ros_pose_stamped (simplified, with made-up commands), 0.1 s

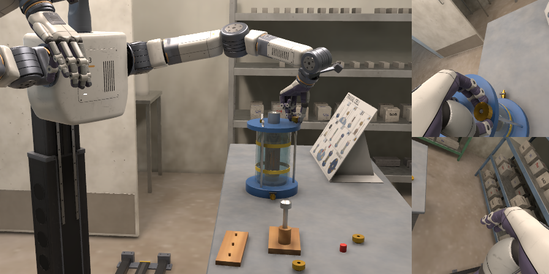R 497 -380 450, 0 0 -100, 100 0 0, 96, tips 15 -12 123, 21 106 124, 4 106 125, -13 107 122, -28 104 102. L 566 456 253, 0 0 -100, 91 -40 0, 24, tips 15 -27 124, 23 -66 125, 7 -66 125, -10 -40 65, -21 -39 59. Base. Camera 1386 -1022 577, -61 76 -23, 78 63 0
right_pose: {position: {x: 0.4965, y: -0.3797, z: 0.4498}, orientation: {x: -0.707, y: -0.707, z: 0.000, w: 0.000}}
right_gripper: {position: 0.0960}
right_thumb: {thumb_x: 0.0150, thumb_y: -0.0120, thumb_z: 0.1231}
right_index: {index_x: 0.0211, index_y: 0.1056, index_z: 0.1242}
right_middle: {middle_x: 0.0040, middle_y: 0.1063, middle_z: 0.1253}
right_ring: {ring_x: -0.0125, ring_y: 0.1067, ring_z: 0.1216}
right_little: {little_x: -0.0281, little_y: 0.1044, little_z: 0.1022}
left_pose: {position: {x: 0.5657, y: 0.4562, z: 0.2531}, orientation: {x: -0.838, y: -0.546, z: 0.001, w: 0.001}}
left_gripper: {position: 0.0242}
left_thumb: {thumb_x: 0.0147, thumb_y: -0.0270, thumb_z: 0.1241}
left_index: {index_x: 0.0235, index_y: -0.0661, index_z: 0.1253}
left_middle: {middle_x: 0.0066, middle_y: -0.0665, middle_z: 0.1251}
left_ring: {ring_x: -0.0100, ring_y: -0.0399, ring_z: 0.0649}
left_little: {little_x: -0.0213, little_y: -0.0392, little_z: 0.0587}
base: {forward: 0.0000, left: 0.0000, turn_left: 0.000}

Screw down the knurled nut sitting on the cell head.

right_pose: {position: {x: 0.4962, y: -0.3796, z: 0.4500}, orientation: {x: -0.707, y: -0.707, z: 0.000, w: 0.000}}
right_thumb: {thumb_x: 0.0149, thumb_y: -0.0120, thumb_z: 0.1231}
left_pose: {position: {x: 0.5647, y: 0.4564, z: 0.2531}, orientation: {x: -0.920, y: -0.392, z: 0.001, w: 0.001}}
left_gripper: {position: 0.0085}
left_thumb: {thumb_x: 0.0154, thumb_y: -0.0357, thumb_z: 0.1225}
left_index: {index_x: 0.0233, index_y: -0.0619, index_z: 0.1245}
left_middle: {middle_x: 0.0066, middle_y: -0.0628, middle_z: 0.1236}
left_ring: {ring_x: -0.0099, ring_y: -0.0399, ring_z: 0.0619}
left_little: {little_x: -0.0202, little_y: -0.0392, little_z: 0.0566}
base: {forward: 0.0000, left: 0.0001, turn_left: 0.000}
